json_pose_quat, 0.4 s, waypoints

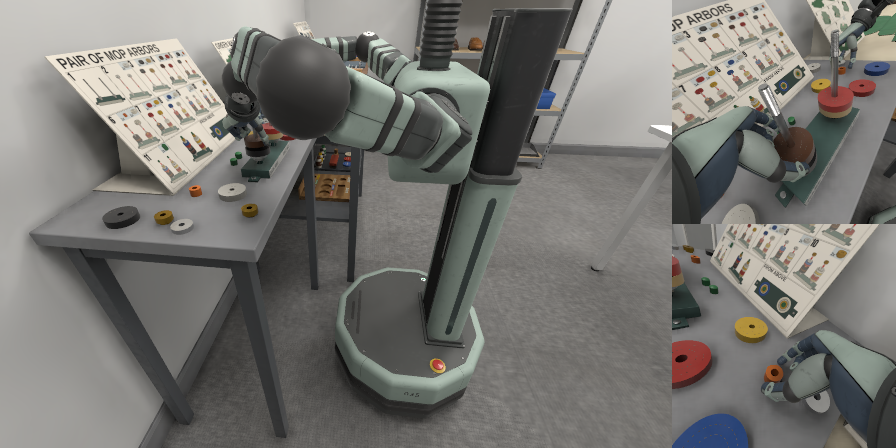R 520 -263 843, -21 46 -87, 90 43 1, 20, tips 12 15 105, 12 58 106, 5 37 63, -9 33 55. L 446 67 903, -21 -45 -87, -91 41 1, 31, tips 13 -9 104, 13 -69 105, 5 -38 52, -8 -37 47. Base. Camera 177 740 1150, 9 -81 -57, -99 -11 0
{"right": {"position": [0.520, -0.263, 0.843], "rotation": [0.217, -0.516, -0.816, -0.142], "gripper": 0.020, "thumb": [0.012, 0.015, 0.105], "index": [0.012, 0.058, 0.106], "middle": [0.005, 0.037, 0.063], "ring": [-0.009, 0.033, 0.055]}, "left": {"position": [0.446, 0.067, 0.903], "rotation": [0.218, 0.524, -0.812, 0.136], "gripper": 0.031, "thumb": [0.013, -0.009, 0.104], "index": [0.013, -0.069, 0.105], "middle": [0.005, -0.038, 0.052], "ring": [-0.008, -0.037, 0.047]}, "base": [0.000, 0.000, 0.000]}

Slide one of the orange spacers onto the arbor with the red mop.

{"right": {"position": [0.520, -0.264, 0.835], "rotation": [0.217, -0.516, -0.816, -0.143], "gripper": 0.000, "thumb": [0.013, 0.024, 0.104], "index": [0.014, 0.047, 0.104], "middle": [0.005, 0.036, 0.062]}, "left": {"position": [0.446, 0.067, 0.896], "rotation": [0.217, 0.524, -0.812, 0.137], "gripper": 0.016, "thumb": [0.013, -0.018, 0.103], "index": [0.013, -0.060, 0.105], "middle": [0.005, -0.037, 0.053]}}
